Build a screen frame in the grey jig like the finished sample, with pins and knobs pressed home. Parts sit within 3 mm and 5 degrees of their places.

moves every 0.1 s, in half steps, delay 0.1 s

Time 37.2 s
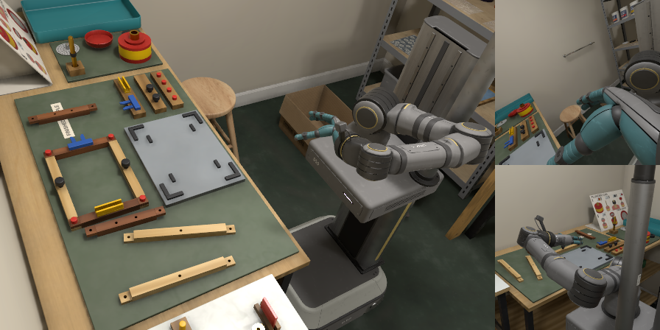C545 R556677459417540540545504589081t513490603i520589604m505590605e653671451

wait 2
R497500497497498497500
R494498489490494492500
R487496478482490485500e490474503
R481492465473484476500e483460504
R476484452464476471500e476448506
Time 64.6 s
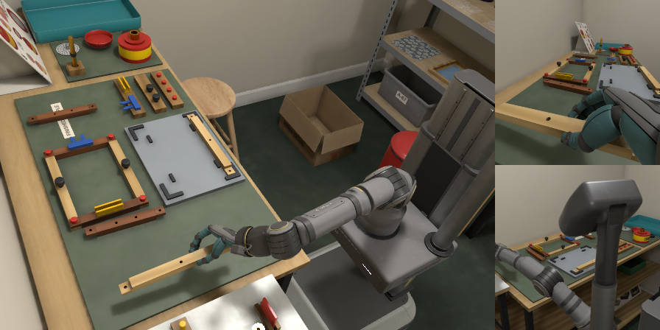C545 R498721395438573470457500590019t513522604i520553606m506554605e605694431

hold
hold
hold
hold
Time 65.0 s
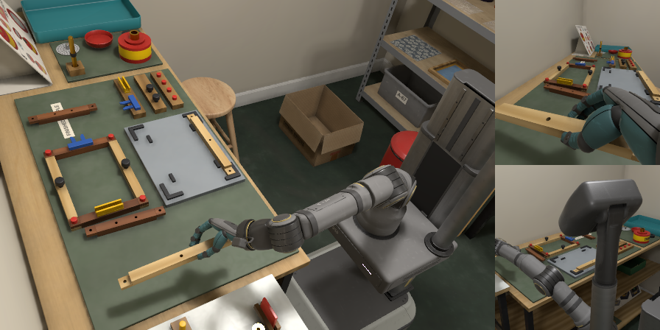C545 R498718395438573470457500590019t513522604i520553606m506554605e604694431

hold
Rt503514496i498491497m499495499
hold
R497498501
hold
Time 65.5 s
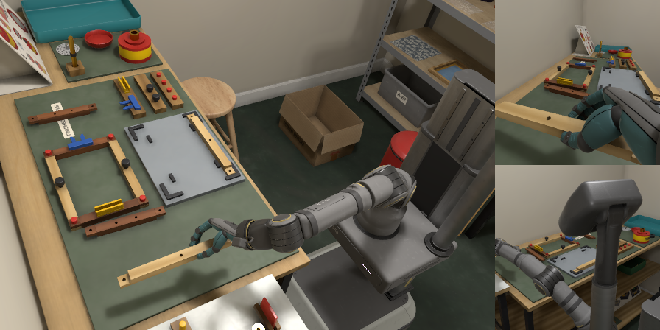C545 R498718395438573470457500590019t513522604i520553606m505554605e604694431

hold
hold
hold
B501497500
B503489500
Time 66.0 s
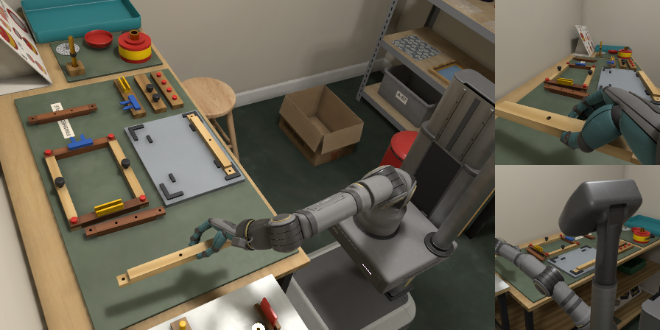C545 R498718395438573470457500590019t514522604i520553606m505554605e604694431

B506477500
B509465500
B512454501
B515445501
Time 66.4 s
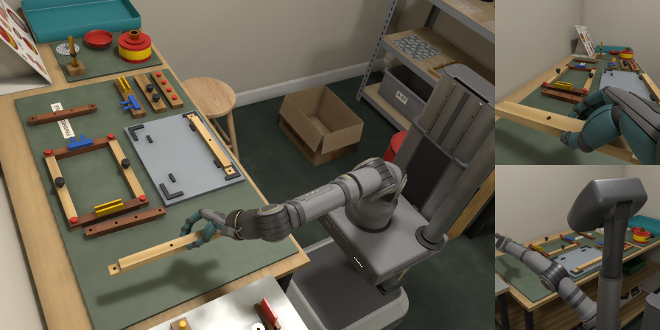C545 R489718404438573470457500590019t514522604i520553606m505554605e595694441

B517438501
B518434500
B518433500
B518434500
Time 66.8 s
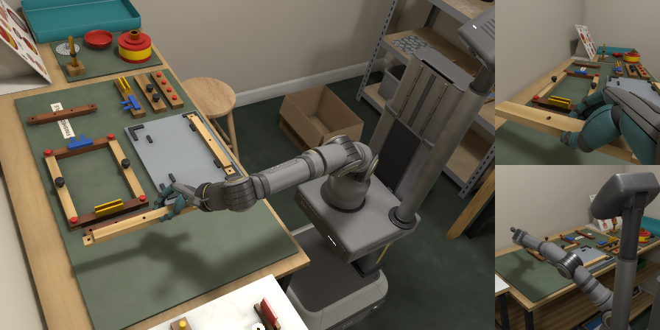C545 R470718423438573470456500590019t514522604i520553606m505554605e576694459

B517438501
B515444501
Rt501514496 B512452501
B510463500
